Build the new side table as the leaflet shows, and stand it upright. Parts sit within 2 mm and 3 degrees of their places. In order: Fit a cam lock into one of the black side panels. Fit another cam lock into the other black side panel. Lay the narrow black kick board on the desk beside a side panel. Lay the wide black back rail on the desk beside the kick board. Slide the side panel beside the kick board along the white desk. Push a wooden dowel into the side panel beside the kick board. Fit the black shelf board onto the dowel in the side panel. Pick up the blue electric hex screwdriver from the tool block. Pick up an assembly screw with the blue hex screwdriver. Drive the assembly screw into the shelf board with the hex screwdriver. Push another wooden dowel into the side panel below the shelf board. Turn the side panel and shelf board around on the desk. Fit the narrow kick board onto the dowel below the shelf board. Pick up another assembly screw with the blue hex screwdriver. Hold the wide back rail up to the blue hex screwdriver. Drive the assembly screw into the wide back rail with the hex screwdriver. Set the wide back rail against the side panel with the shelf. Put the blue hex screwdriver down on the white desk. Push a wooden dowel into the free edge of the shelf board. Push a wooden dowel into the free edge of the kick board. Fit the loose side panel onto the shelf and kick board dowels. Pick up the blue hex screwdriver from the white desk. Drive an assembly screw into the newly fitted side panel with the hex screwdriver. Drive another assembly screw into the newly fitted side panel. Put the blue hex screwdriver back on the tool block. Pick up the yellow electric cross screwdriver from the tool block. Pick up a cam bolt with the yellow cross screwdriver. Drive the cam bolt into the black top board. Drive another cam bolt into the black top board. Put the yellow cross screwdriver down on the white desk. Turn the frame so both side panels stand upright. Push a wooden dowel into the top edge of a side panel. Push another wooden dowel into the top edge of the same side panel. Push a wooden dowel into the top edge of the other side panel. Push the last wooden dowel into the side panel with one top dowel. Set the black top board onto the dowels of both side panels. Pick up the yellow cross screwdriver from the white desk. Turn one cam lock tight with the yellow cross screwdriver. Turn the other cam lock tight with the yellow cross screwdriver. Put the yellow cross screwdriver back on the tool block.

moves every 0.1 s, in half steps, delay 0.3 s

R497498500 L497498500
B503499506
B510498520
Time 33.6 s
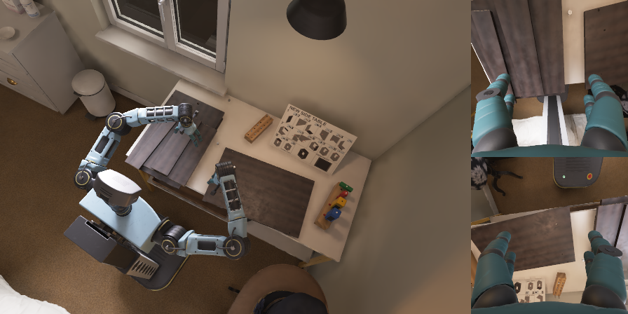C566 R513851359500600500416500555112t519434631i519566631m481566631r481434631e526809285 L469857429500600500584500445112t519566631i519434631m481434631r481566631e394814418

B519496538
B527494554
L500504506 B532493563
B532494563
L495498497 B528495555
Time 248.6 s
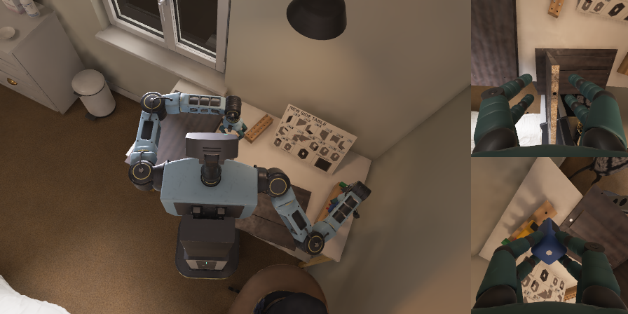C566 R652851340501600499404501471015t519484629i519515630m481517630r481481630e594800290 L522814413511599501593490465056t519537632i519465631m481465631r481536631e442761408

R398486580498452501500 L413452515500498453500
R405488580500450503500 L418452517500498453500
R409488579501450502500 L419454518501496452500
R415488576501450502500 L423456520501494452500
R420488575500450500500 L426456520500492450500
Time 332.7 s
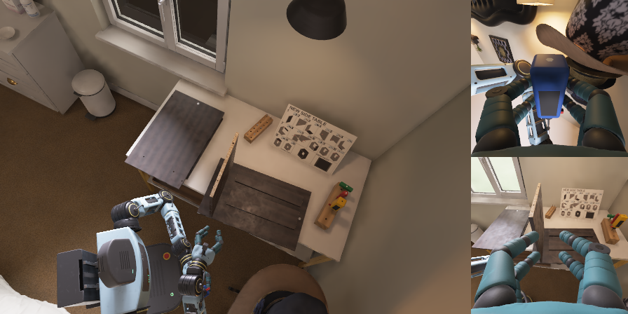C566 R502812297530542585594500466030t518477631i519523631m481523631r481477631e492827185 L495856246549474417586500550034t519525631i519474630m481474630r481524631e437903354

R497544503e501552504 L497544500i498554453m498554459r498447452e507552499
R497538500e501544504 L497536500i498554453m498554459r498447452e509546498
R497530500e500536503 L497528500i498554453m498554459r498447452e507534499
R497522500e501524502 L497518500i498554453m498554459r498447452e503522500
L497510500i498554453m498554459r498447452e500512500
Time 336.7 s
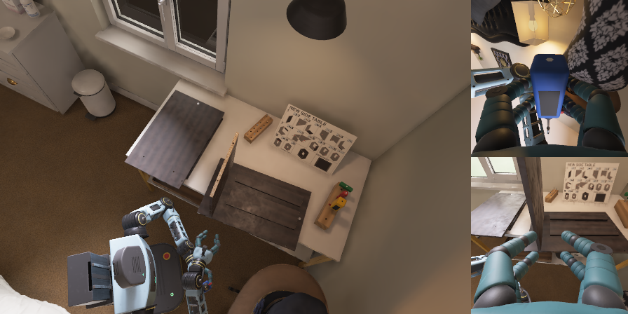C566 R501864303531543585594500466036t518474631i519526631m481526631r481474631e494872188 L498908253551474418585500553034t519525631i519474630m481474630r481524631e432947358

R477598572 L526614580500482500500i498554453m498554459r498447452
R480592566 L524616579500480500500i498554453m498554459r498447452
R485576560 L521618579500480500500i498554453m498554459r498447452
R490556553 L517618577500478500500i498554453m498554459r498447452
R499534548 L515618577500476500500i498554453m498554459r498447452
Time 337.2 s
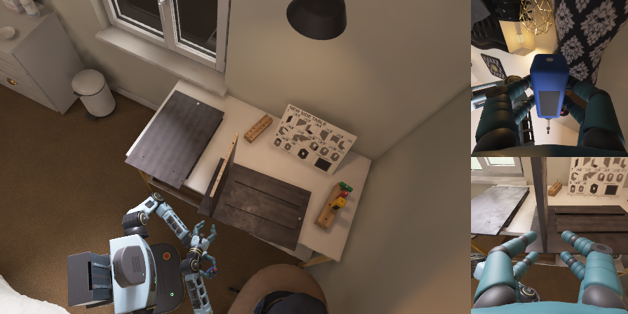C566 R497884319531543585594500465036t518474631i519526631m481526631r481474631e498877199 L504931270559474424579501561034t519525631i519474630m481474631r481524631e418948365

R507516546e502506543 L510618575500472500500i498554453m498554459r498447452
R510504536e500498531 L508620574500470500500i498554453m498554459r498447452e456522464
R507500520 L505620574500466500500i498554453m498554459r498447451e462524458
L503620576500464500500i498554453m498554459r498447451e466526450
L499620574501460502500i498554453m498554459r498447452e467528439
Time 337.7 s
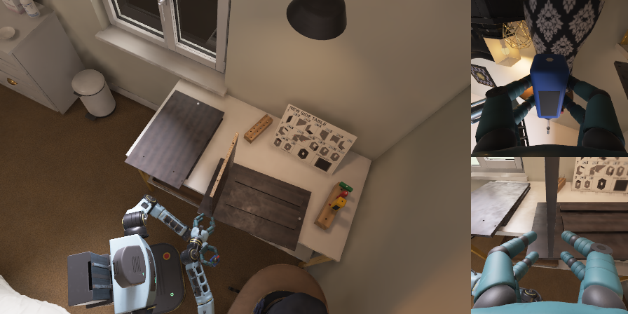C566 R496893330531543585594500465036t518474631i519526631m481526631r481474631e500882210 L508955286571473434568500573034t519525631i519474630m481474630r481524631e407951362

L495616575501456502500i498554453m498554459r498447452e469528432
L492610575500452503500i498554453m498554459r498447452
L489600574498450501500i498554453m498554459r498447452
L488586573498448501500i498554453m498554459r498447452
L488574570500448500500i498554453m498554459r498447452
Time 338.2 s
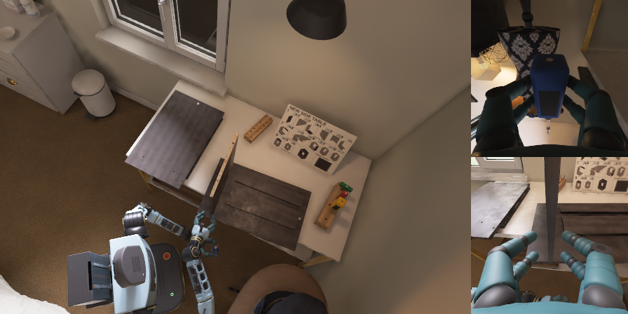C566 R497893332531543585594500466036t518474631i519526631m481526631r481474631e500881212 L508979302585473455547500588034t519525631i519474630m481474631r481524631e400956353

L487562568500448503500i498554453m498554460r498447452
L490548569501448502500i498554453m498554460r498447452
L493538569498448501500i498554453m498554459r498447452
L494526570500448500500i498554453m498554459r498447452
L497518571498448501500i498554453m498554460r498447452
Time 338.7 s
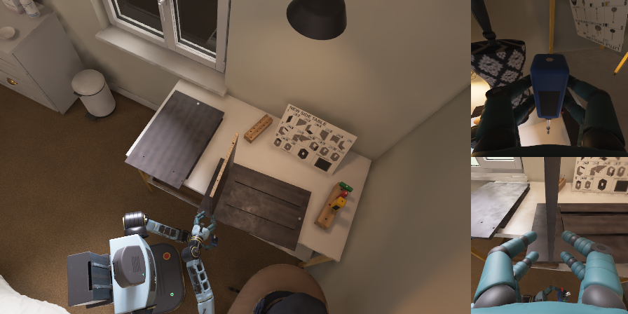C566 R497893332531543585594500465036t518474631i519526631m481526631r481474631e500881212 L506996318595473487514500599034t519525631i519474630m481474631r481524631e397960338

L499508574498448501500i498554453m498554460r498447452
L503502578498448501500i498554453m498554460r498447452
L507492580500450500500i498554453m498554459r498447451
L510486583500450500500i498554453m498554459r498447451
L510478578500454500500i498554453m498554460r498447452
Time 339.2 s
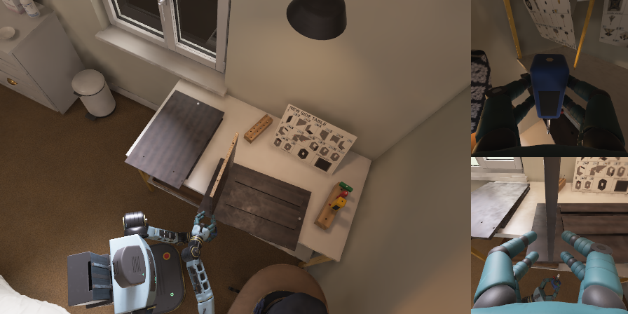C566 R497893332531543585594500465036t518474631i519526631m481526631r481474631e500881212 L505999334594474521479501598034t519525631i519474630m481474631r481524631e398962327

L510474568498458501500i498554453m498554460r498447452e523500475
L510464549498470501500i498554453m498554460r498447452e510500481
L507454530i498554453m498554460r498447452e490500485
L504446515500492500500i498554453m498554460r498447452e477498485
L501442504i498554453m498554459r498447452
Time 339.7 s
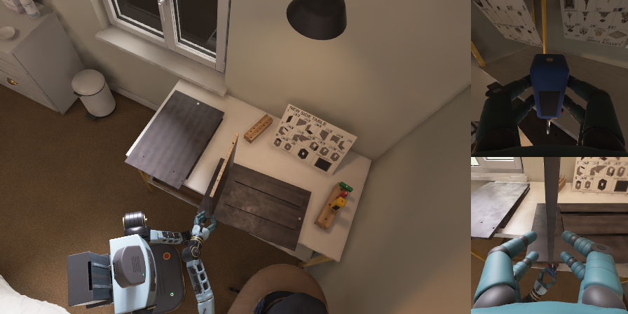C566 R497893332531543585594500465036t518474631i519526631m481526631r481474631e500881212 L506999350584474547451500587034t519525631i519474630m481474631r481524631e403962320

L500452500i498554453m498554459r498447452
L499468498i498554453m498554459r498447452
Li498554453m498554459r498447452
Li498554453m498554459r498447452
Li498554453m498554459r498447452
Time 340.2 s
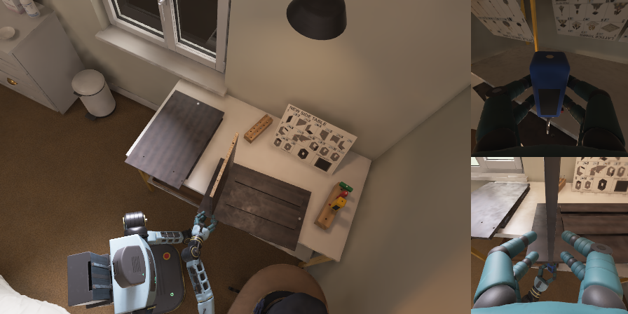C566 R497893332531543585594500466036t518474631i519526631m481526631r481474631e500881212 L507988354580475554444500583034t519525631i519474630m481474631r481524631e399962317

Li498554453m498554459r498447452
Li498554453m498554459r498447452
Li498554453m498554459r498447452
L500498500i498554453m498554459r498447452
R500498497 Li498554453m498554459r498447452
Li498554453m498554459r498447452
Li498554453m498554459r498447452
Li498554453m498554459r498447452
Li498554453m498554459r498447452
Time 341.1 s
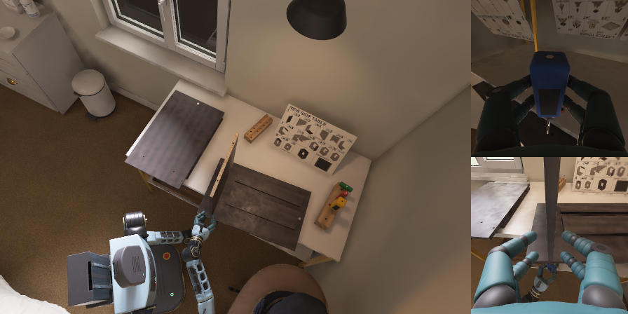C566 R497893332531543585594500465036t518474631i519526631m481526631r481474631e500881212 L507988354580474554444500583034t519525631i519474630m481474631r481524631e398961317

Li498554453m498554459r498447452
Li498554453m498554459r498447452
Li498554453m498554459r498447452
Li498554453m498554459r498447452
Li498554453m498554459r498447452
Li498554453m498554459r498447452
R498498501t500505500i500495500m500495500r500505500 Li498554453m498554459r498447452
R506500516 Li498554453m498554459r498447452
R514500532t500505500i500495500 Li498554453m498554459r498447452
R518500543t500501500i500499500m500499500r500501500 Li498554453m498554459r498447452
R516498541503500500500t500510497i500485495m500485495r500515495 Li498554453m498554459r498447452
R512498537t500502500i500498500m500497500r500502500 Li498554453m498554459r498447452
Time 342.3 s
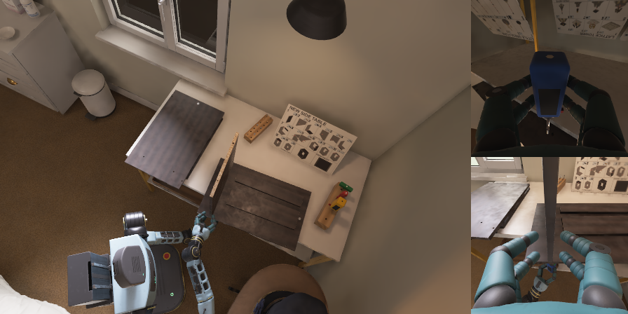C566 R497893332531543585594500465029t518478631i519523631m481523631r481477631e500881212 L507988354580474554444500583034t519525631i519474630m481474631r481524631e398961317

R510498531t500509497i500486495m500486495r500514495 Li498554453m498554459r498447452
R507500520t500497501i500505502m500505502r500495502 Li498554453m498554459r498447452
Rt500496501r500495502 Li498554453m498554459r498447452
Rt500495502i500507503m500507503r500494503 Li498554453m498554459r498447452
Ri500503501m500503501r500497501 Li498554453m498554460r498447452
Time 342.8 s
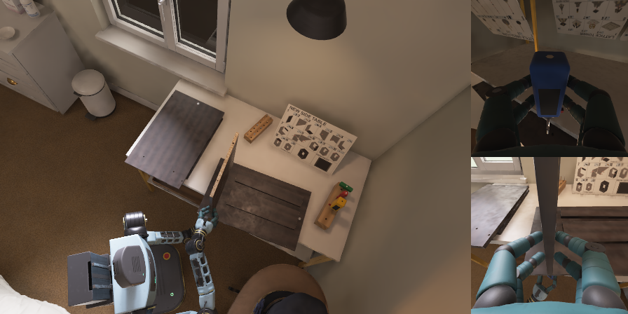C566 R501893340531542585594500466013t518485630i519514629m481514629r481486629e499882219 L507988354580474554444500583034t519525631i519474630m481474631r481524631e398961317

Rr500499500 Li498554453m498554460r498447452
Li498554453m498554459r498447452
Rt500506500i500494500m500495500r500505500 Li498554453m498554459r498447452
R499498498 Li498554453m498554459r498447452
Rt500506500i500494500m500495500r500505500 Li498554453m498554460r498447452
Rt500506500i500494500m500495500r500505500 Li498554453m498554460r498447452
